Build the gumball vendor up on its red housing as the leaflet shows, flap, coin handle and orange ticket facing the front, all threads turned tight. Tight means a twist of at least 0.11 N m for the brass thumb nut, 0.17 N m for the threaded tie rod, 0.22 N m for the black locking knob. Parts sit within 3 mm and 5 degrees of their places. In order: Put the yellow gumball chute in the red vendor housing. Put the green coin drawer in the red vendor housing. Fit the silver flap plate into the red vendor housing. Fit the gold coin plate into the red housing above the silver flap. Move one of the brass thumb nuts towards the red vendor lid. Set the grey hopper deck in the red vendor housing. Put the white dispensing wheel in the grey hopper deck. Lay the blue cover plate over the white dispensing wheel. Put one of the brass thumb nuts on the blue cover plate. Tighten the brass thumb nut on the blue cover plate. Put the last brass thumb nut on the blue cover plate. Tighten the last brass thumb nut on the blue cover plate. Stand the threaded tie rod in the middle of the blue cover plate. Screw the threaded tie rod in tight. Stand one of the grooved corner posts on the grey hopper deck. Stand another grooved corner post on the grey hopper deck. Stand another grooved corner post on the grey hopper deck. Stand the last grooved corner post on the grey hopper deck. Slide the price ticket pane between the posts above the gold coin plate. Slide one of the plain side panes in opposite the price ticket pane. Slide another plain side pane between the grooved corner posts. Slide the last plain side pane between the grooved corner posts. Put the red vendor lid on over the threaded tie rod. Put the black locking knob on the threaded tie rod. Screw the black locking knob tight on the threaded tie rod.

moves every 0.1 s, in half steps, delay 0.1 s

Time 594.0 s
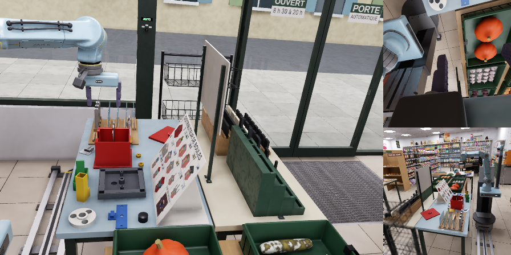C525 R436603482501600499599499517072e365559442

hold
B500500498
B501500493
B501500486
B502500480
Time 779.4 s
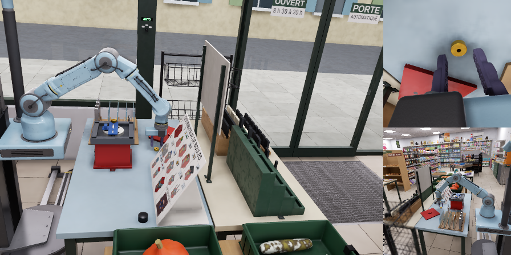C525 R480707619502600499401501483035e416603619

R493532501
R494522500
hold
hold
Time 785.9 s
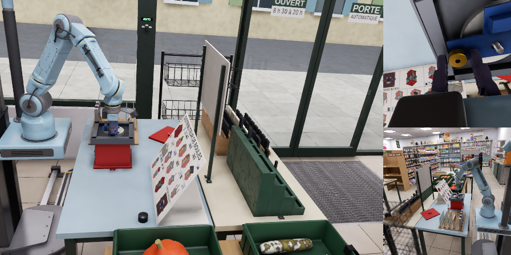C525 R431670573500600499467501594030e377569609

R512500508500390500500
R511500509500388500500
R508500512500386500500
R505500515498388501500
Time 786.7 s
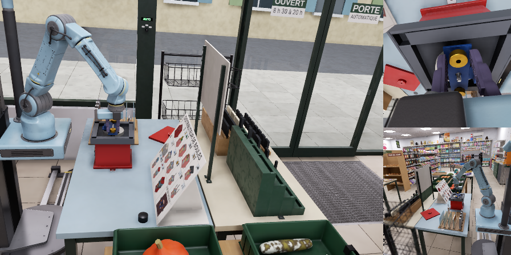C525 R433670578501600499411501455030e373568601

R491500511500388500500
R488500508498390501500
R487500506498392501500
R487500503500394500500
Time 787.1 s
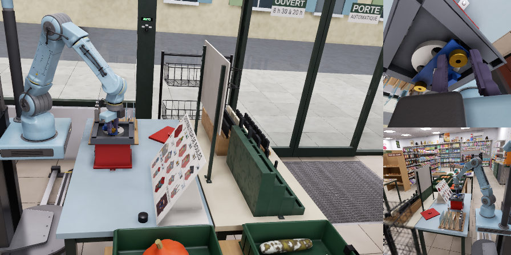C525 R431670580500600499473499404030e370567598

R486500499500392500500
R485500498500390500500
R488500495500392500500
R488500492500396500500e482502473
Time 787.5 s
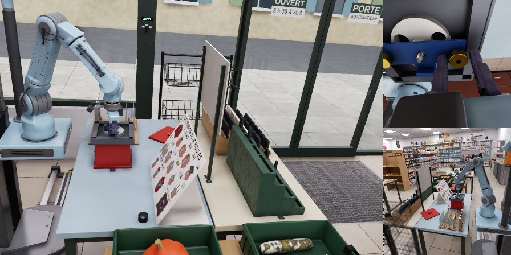C525 R428670580500600499552499414030e366567594

R491500489500398500500
R492500488500398500500
R496500490500404500500
R498500491500424500500
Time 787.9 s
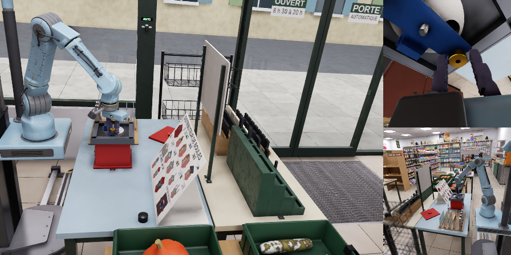C525 R426670578500600499596500473030e363568588

R499500493500446500500
R503500497500474500500
R506500498500494500470
hold
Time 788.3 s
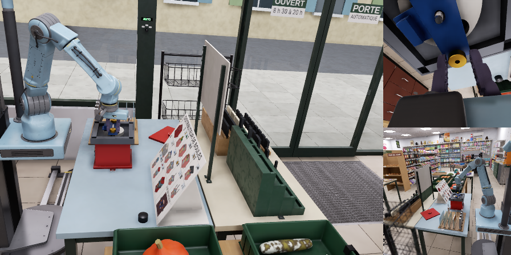C525 R427670577500600499600500498029e363568586

hold
hold
hold
hold
R500500503500524500500
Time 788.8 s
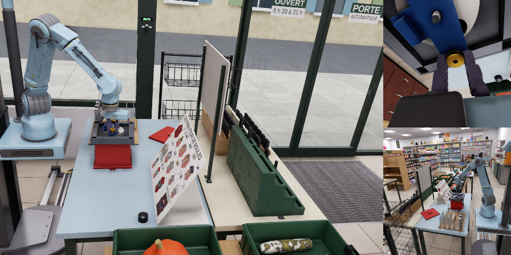C525 R427670576500600499600500498022e363568586

R500500506500550500500
R501500510500578500500
R502500511502596499500
R505500512502606499500
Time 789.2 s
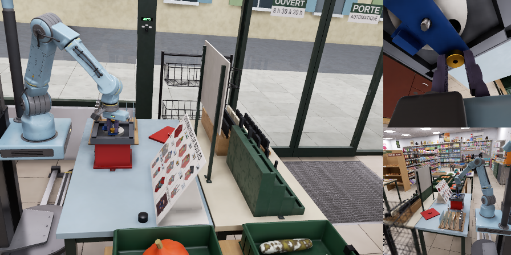C525 R427670578500600499589499455022e365567590

R506500510500608500500
R509500508501610502500
R511500506500608500500
R511500504500608500500
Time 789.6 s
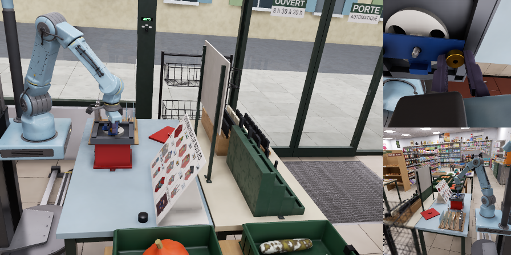C525 R429670579501600499528499404022e368567596

R513500502502606499500e512502511
R511500501502606499500
R511500498502610499500
R512500495502610499500
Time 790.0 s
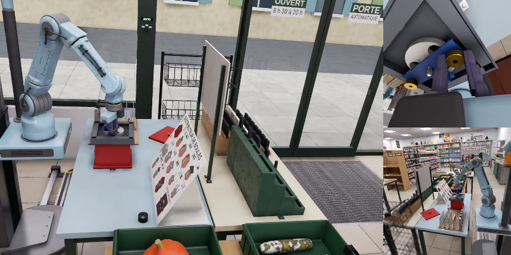C525 R431670579501600499450500413022e370568599

R510500494502612499500
R508500491502612499500
R505500490502612499500
R504500489502614499500
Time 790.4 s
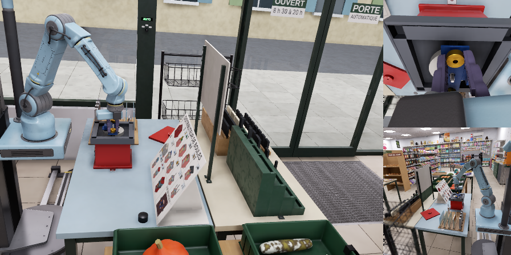C525 R433670577501600499402500480022e373568603

R501500489502614499500
R499500490502612499500
R496500490500614500500
R495500491499614498500e505500515
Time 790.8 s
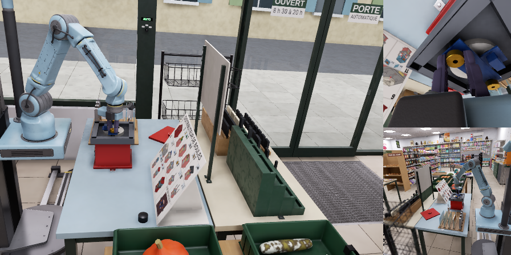C525 R432670575500600499421501561022e376569607

R492500494499612498500
R492500494502600499500
R495500497502578499500
R496500495499550498510
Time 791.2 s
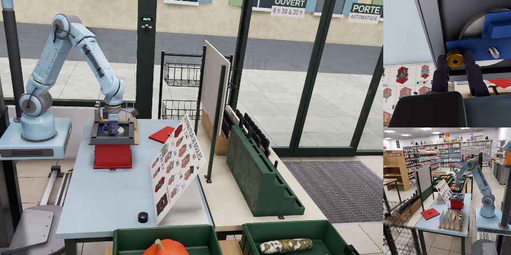C525 R430670574500600499487501599022e377569611

R498500494499522498508
R502500493500492500500
R505500496500464500500
R510500502500434500500
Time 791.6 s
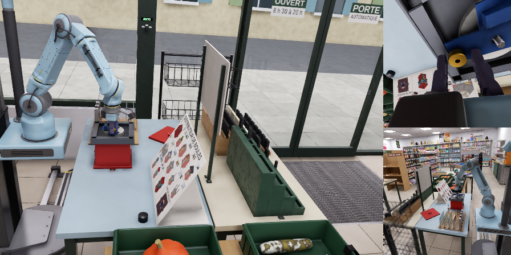C525 R430670572500600499495501600032e377569610

R510500505500408500500
R511500506500392500500
R512500511500388500500
R510500512500386500500
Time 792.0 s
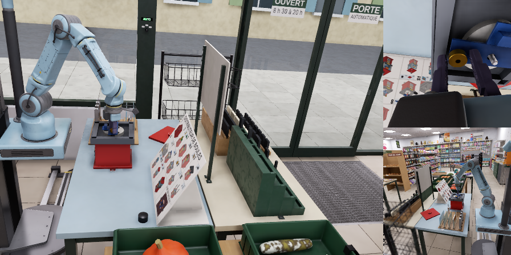C525 R433670574501600499431501572030e376569606

R506500513500388500500
R502500514500386500500
R500500516498386501500
R498500515497386500500e486496478
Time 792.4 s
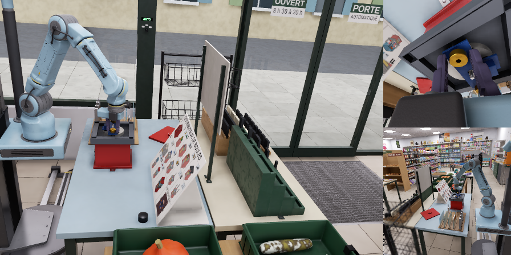C525 R434670577501600499400501496030e374568603

R493502514500388500500e483496478
R491500511500388500500
R491500511500390500500
R488500508500390500500
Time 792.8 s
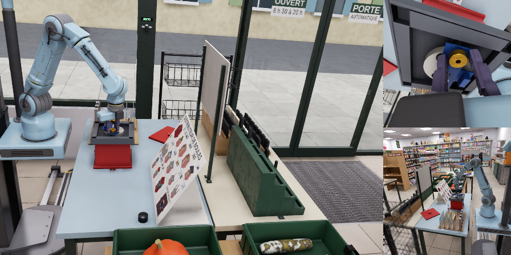C525 R433670580501600499437500422030e371568599

R484500503500392500500
R486500502500390500500
R486500499500392500500
R486500496500392500500
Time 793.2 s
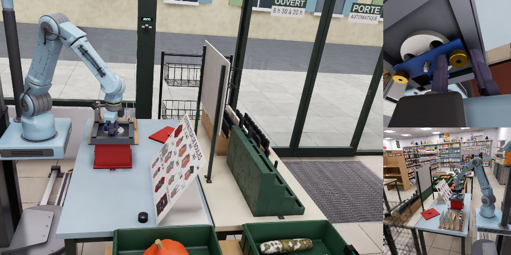C525 R430670580501600500503500400030e368567596

R488500492500396500500
R489500491499396498500e485502473
R492500488500396500500
R492500488500396500500
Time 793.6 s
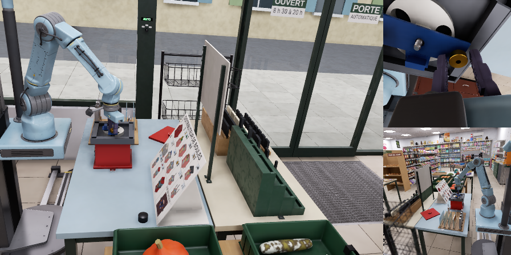C525 R427670579501600500580499441030e364567590

R496500490500412500500
R498500491500432500500
R503500495500464500500
R506500498500488500470
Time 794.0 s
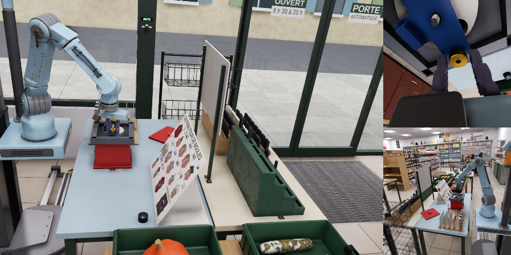C525 R426670577500600500600500492030e363568586

hold
hold
hold
hold
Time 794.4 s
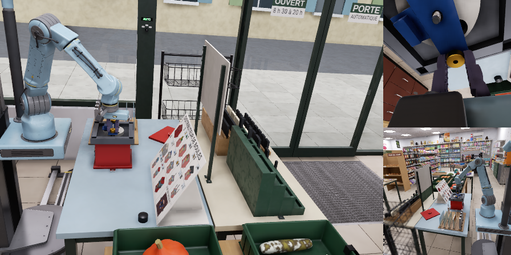C525 R427670576500600500600500498022e363568586

hold
R498500504500524500500
R500500506500552500500
R501500510500580500500
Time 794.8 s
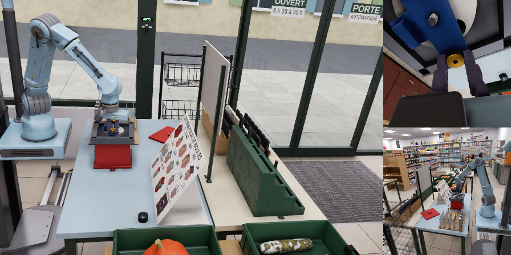C525 R427670577500600500598500480022e364568587

R502500511500598500500
R505500512500608500500
R506500510500608500500
R508500509500608500500
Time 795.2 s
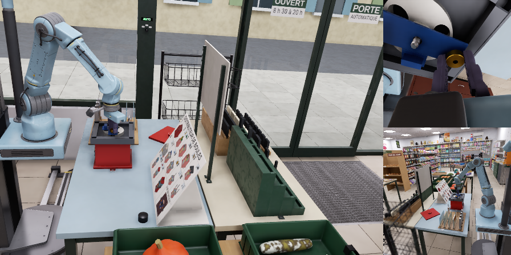C525 R428670579500600499565499424022e366567592

R509500508500610500500
R511500504502610499500
R511500504502608499500e510502512
R511500501500608500500
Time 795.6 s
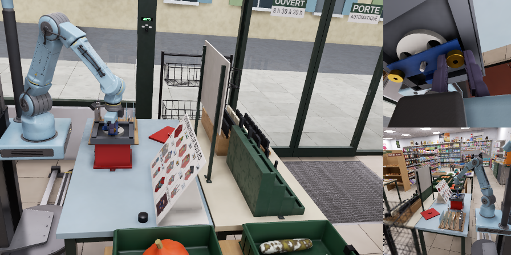C525 R431670579501600499479500402022e369567597

R511500498500610500500
R510500496502612499500
R510500494502612499500
R506500492502612499500
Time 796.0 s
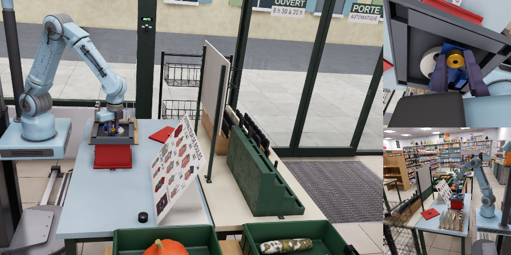C525 R432670578501600499413500450022e372568601

R505500490502614499500
R502500490502612499500
R501500489500612500500
R499500490500614500500
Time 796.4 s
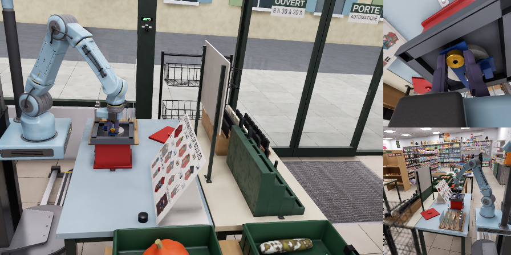C525 R433670576500600499405501533022e375569605

R496500490502614499500e506500513
R493500492502614499500e505500515
R492500494499612498500e504500520
R492500494499602498500
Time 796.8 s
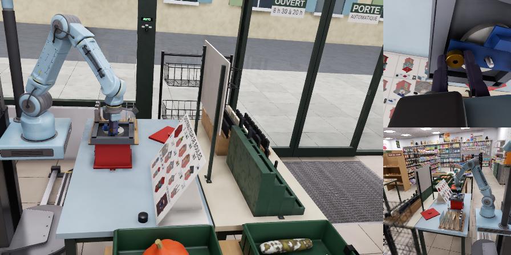C525 R431670574500600499462501593022e376569609

R495500497500580500500
R496500495500550500510
R498500494499522498508
R502500493499492498500
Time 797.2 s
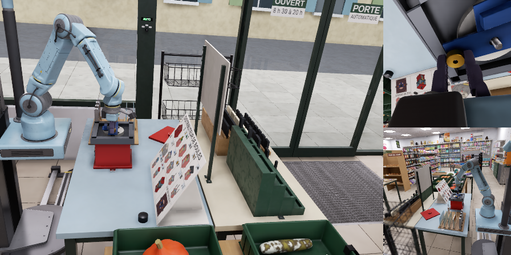C525 R430670573500600499502501600025e377569611

R504500499500464500500
R508500501500436500500
R511500504500408500500
R512500508500392500500
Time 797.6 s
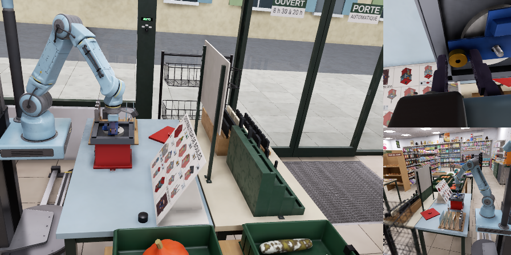C525 R432670573500600499458501591030e377569608

R512500511500386500500
R509500511500386500500
R506500513500386500500
R503500516498388501500
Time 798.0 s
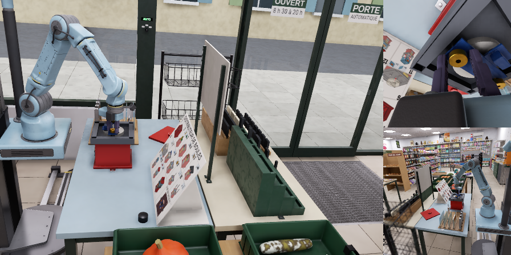C525 R434670575501600499404501528030e375569604

R500500516498386501500
R496500514500386500500e485496476
R492500512500388500500e482496476
R491500511500388500500
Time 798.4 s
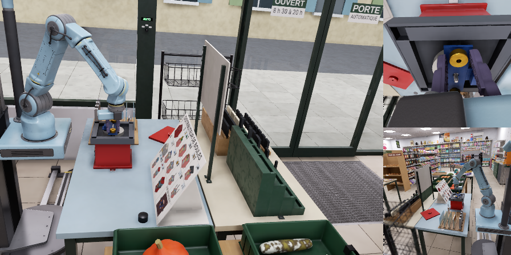C525 R433670579501600499416501446030e372568600

R491500511500386500500
R488500508500390500500
R485500505500390500500
R486500502500390500500
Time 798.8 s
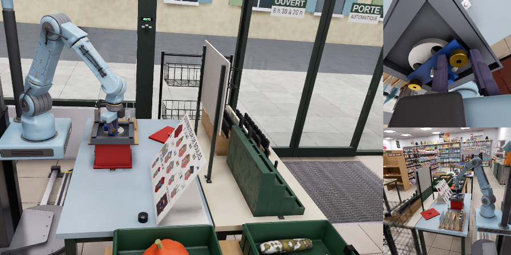C525 R431670580501600500485500401030e369567596

R485500498499392498500
R486500496499392498500
R489500494500392500500
R491500489498392501500
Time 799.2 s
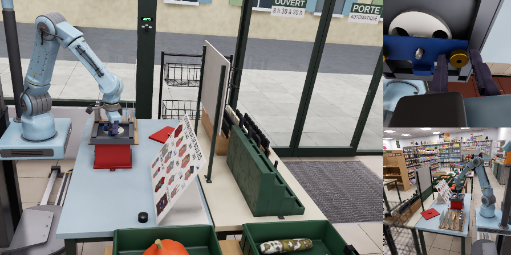C525 R428670580501600500562500422030e366567593

R491500487500394500500e485504471
R492500488500398500500e485504468
R495500488500416500500
R500500494500440500500
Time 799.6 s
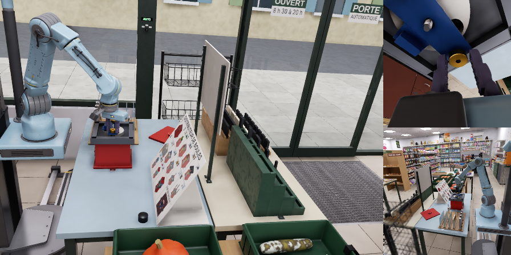C525 R426670577500600499599500484030e363568587

R503500497500470500500
R506500498500492500470
hold
hold
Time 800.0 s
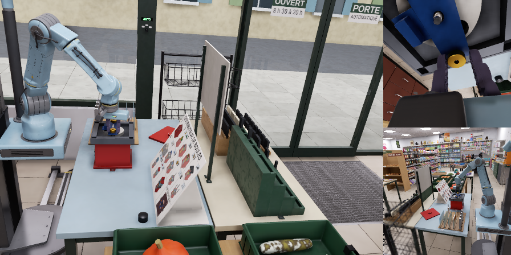C525 R427670577500600499600500498023e363568585

hold
hold
hold
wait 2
R498500504500524500500
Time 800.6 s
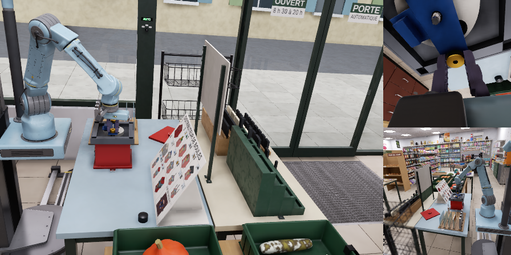C525 R427670577500600500600500498022e363568585

R500500506500550500500
R499500508500576500500
R502500511500598500500
R504500510500608500500
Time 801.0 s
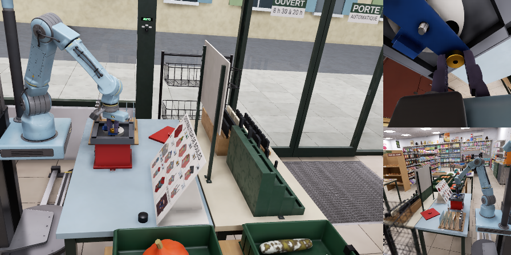C525 R427670578500600500589500455022e364568588

R506500510500608500500
R508500509500610500500
R508500506500608500500
R510500505502608499500
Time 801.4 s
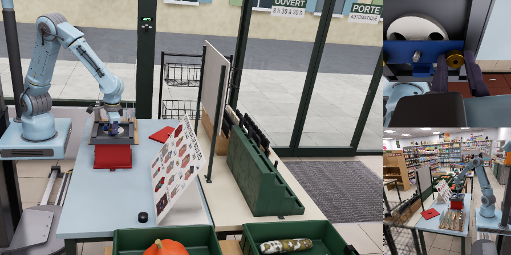C525 R429670579500600499519499402022e368567595

R510500502502610499500
R511500501500610500500
R510500499500610500500e513504512
R510500496502610499500
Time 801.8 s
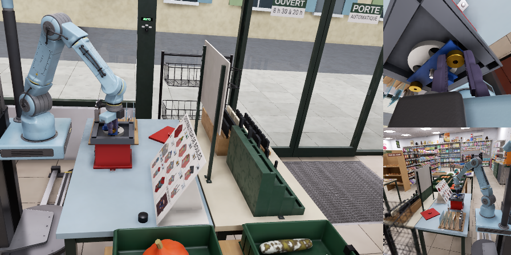C525 R432670579501600499441500419022e371568599

R508500493502612499500
R506500492502614499500
R505500490502614499500
R502500490502614499500
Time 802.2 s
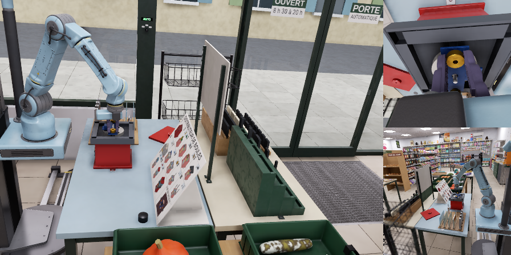C525 R433670577501600499402500480022e373568601

R499500490502614499500
R498500491502614499500
R495500491502614499500
R493500492502614499500
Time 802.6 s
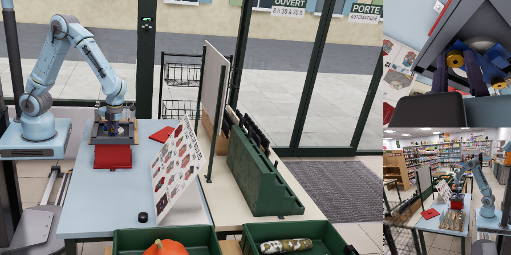C525 R432670574500600499428501569022e376569607

R492500494502612499500
R493500495500598500500e503500513
R495500497500578500500
R496500495500550500510
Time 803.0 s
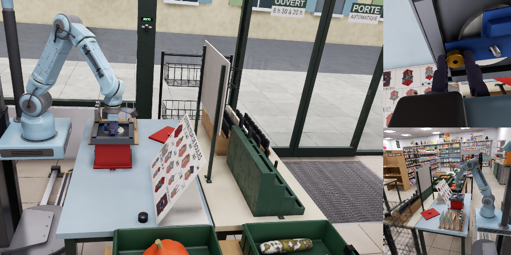C525 R430670574500600499492501600022e377569610

R499500496500522500508
R500500494500492500500
R504500499500464500500
R508500501500436500500
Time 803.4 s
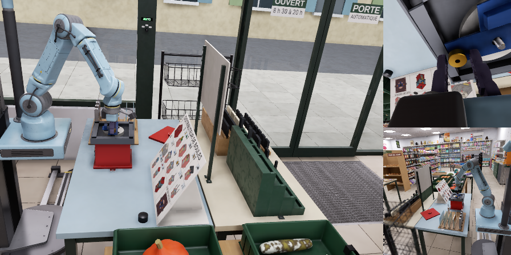C525 R430670573500600499495501600030e377569611

R511500504500408500500
R511500506500392500500
R511500509500386500500
R510500512500386500500
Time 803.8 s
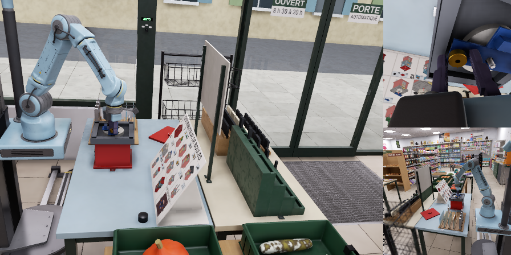C525 R433670574500600499424501565030e376569606

R506500513500386500500
R503500516500386500500
R500500516500388500500
R496500514500388500500
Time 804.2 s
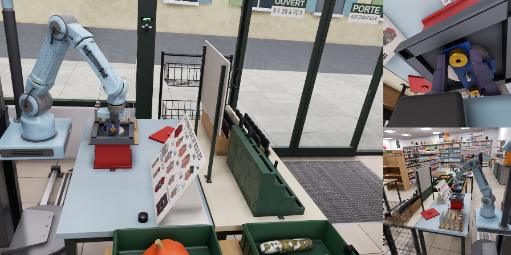C525 R434670577501600499400501496030e375569603

R492500512500386500500e483496478
R491500511500388500500e483496478
R489500509500388500500e484496482
R488500508499388498500e483496483
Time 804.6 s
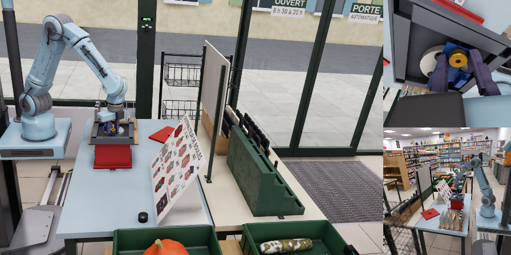C525 R432670580501600500446500416030e371568598

R485500505499390498500
R486500502500392500500
R486500499498392501500
R488500495500392500500
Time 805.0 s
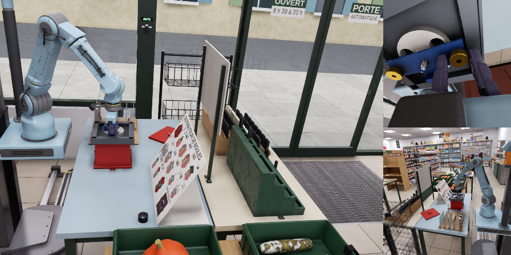C525 R429670580500600500526500403030e367567594

R488500492500392500500
R489500491500392500500
R491500489500394500500
R494500487500398500500
